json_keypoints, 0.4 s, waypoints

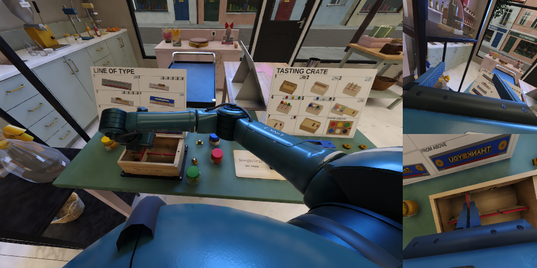R 494 66 61, 36 -15 -92, -39 -92 -1, 3. L 300 380 494, 99 10 -7, 11 -99 8, 110. Base. Head -19 46. Camera 106 -26 477, 66 -23 -72, -32 -95 0
{"right": {"points": [450.4, 83.6, 171.6, 498.4, 76.4, 61.2, 489.4, 55.2, 61.1]}, "left": {"points": [181.3, 368.3, 502.3, 307.3, 315.8, 499.1, 293.6, 444.7, 488.7]}, "base": [0.0, 0.0, 0.000], "head": [-0.329, 0.799]}

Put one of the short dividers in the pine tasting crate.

{"right": {"points": [450.0, 84.3, 158.2, 497.1, 75.7, 47.7, 489.3, 57.3, 47.6]}, "left": {"points": [181.1, 368.6, 502.0, 307.1, 316.2, 498.9, 293.4, 445.0, 488.4]}, "base": [0.0, 0.1, 0.000]}
